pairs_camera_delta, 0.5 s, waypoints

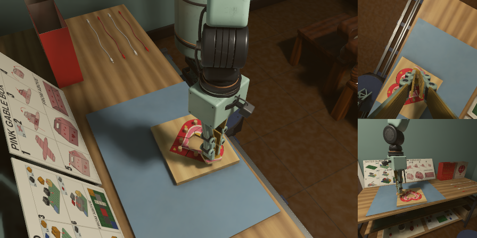R 90 82 891, 1 66 75, -69 54 -48, 10. Base. Camera 827, 0 -65 -76

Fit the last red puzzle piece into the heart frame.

position x=-35 y=-41 z=+62 rotation rx=+1.2 ry=+17.4 rz=+20.6 grip=-10
